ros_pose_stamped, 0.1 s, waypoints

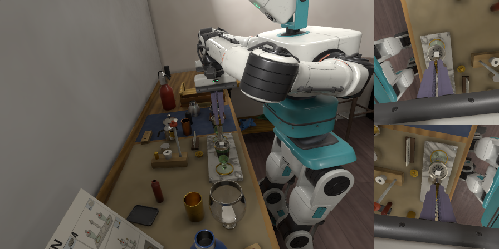R 330 -140 1061, 3 28 -96, -99 12 0, 6. L 358 77 1064, 0 -1 -100, 99 -14 0, 6. Base. Camera 477 752 1430, 0 -88 -47, -98 9 -16
right_pose: {position: {x: 0.3300, y: -0.1403, z: 1.0609}, orientation: {x: -0.656, y: 0.741, z: 0.095, w: 0.104}}
right_gripper: {position: 0.0056}
left_pose: {position: {x: 0.3584, y: 0.0772, z: 1.0641}, orientation: {x: 0.756, y: 0.655, z: -0.003, w: 0.001}}
left_gripper: {position: 0.0056}
base: {forward: 0.0000, left: 0.0000, turn_left: 0.000}

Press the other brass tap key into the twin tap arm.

right_pose: {position: {x: 0.3263, y: -0.1416, z: 1.0578}, orientation: {x: -0.657, y: 0.741, z: 0.093, w: 0.100}}
right_gripper: {position: 0.0005}
left_pose: {position: {x: 0.3591, y: 0.0774, z: 1.0616}, orientation: {x: 0.755, y: 0.656, z: 0.001, w: 0.001}}
left_gripper: {position: 0.0000}
